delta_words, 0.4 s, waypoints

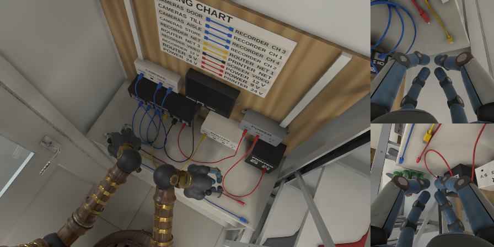R 123 1089 175, 64 77 3, 52 -46 71, 20, tips 0 -20 179, 20 0 179, 0 20 179, -19 0 179. L -270 1129 389, -30 77 56, -33 47 -82, 20, tips 0 20 179, 20 0 179, 0 -20 179, -20 0 179. Base. Camera 1264, 0 93 37, 100 0 0

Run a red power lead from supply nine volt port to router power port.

R right 70 down 73 near 24 tipaway 12 cw 24 tipleft 6 open 1t500500500i500500499m500501500r500500500 L right 43 down 40 near 8 tipaway 1 ccw 24 tipright 13 close 1t500500500i500500500m500500500r500500500 B500500500
